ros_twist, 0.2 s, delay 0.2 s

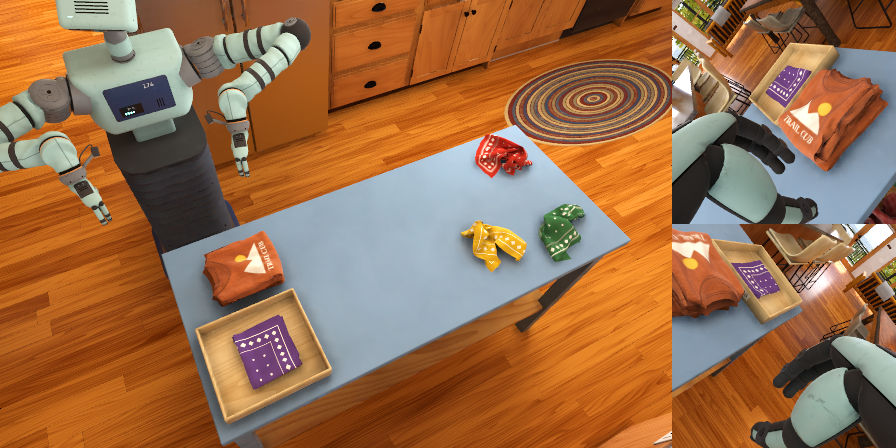R 421 -202 1081, 0 0 -100, 98 18 0, 35, tips 13 16 104, 18 63 105, 3 63 106. L 421 198 1079, 0 0 -100, -98 18 0, 35, tips 13 -15 105, 18 -63 105, 3 -63 105. Base. Camera 1339 24 2098, -50 27 -82, 44 90 3

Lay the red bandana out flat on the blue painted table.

right_twist: {linear: {x: 0.000, y: 0.000, z: 0.000}, angular: {x: 0.00, y: 0.00, z: 0.00}}
right_gripper: {position: 0.034}
right_thumb: {thumb_x: 0.000, thumb_y: 0.000, thumb_z: 0.000}
right_index: {index_x: 0.000, index_y: 0.000, index_z: 0.000}
right_middle: {middle_x: 0.000, middle_y: 0.000, middle_z: 0.000}
left_twist: {linear: {x: -0.001, y: 0.002, z: 0.000}, angular: {x: 0.00, y: 0.00, z: 0.00}}
left_gripper: {position: 0.035}
left_thumb: {thumb_x: 0.000, thumb_y: 0.000, thumb_z: 0.000}
left_index: {index_x: 0.000, index_y: 0.000, index_z: 0.000}
left_middle: {middle_x: 0.000, middle_y: 0.000, middle_z: 0.000}
cmd_vel: {linear: {x: 0.033, y: 0.239}, angular: {z: 0.00}}
